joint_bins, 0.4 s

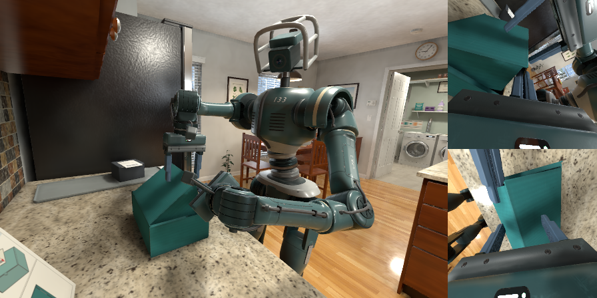R joints 91 4 -87 74 87 -92 -18, 493 46 1075, 6 -1 -100, 100 -2 6, 76. L joints 33 29 -22 82 114 -89 -36, 464 110 1052, -18 -96 -21, -78 1 62, 2. Torso joints 484. Base. Camera 716 571 1266, -56 -81 -19, -82 56 3

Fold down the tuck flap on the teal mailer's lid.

126 121 127 120 127 129 127 175 128 128 128 128 128 128 128 0 128 128 128 128
